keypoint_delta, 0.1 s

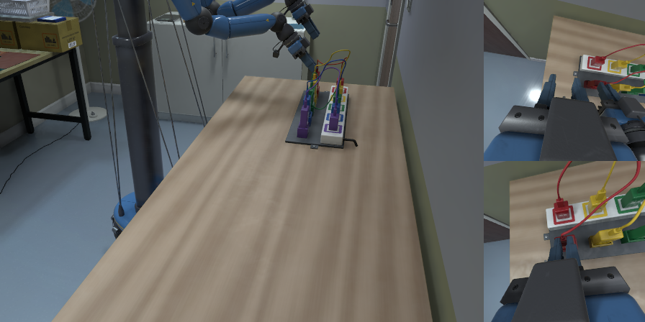R 281 503 1703, 66 74 -16, -23 0 -97, 12. L 300 406 1841, 60 79 -16, -26 -1 -97, 34. Base. Camera 1478, 0 48 88, 100 0 0

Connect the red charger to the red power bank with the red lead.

R504513498490506491495506513 L502501500500501500500501500 B500500500
